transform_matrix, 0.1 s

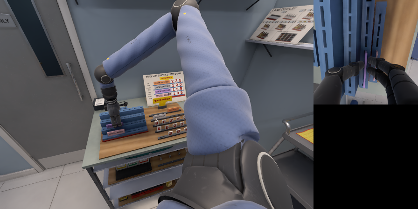R 696 -386 967, 10 -7 -99, -82 55 -12, 7, tips 0 -15 176, 15 14 177, -15 15 177. Base. Head -51 33. Camera 111 -77 1516, 52 -65 -55, -78 -62 0
matrix: -0.557 -0.825 0.100 0.696 -0.831 0.552 -0.070 -0.386 0.002 -0.123 -0.992 0.967; gripper: 0.007; thumb: 0.000 -0.015 0.176; index: 0.015 0.014 0.177; middle: -0.015 0.015 0.177
base: 0.000 0.000 0.000
head: -0.897 0.582

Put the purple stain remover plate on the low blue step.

matrix: -0.557 -0.823 0.117 0.696 -0.831 0.551 -0.077 -0.385 -0.001 -0.140 -0.990 0.968; gripper: 0.009; thumb: 0.000 -0.017 0.176; index: 0.015 0.015 0.177
